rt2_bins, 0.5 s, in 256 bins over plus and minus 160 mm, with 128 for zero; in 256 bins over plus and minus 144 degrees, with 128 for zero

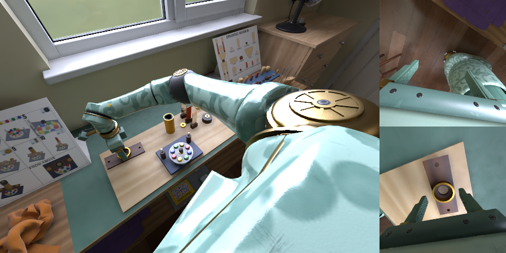R 562 -153 782, 0 0 -100, 93 -36 0, 74. L 243 297 673, 0 0 -100, 0 -100 0, 110. Base. Head -52 49. Camera 131 -62 1326, 40 -52 -76, -79 -61 0

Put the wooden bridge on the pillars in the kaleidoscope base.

0 129 127 108 128 128 128 84 128 128 128 128 128 128 0 128 128 128 128 128
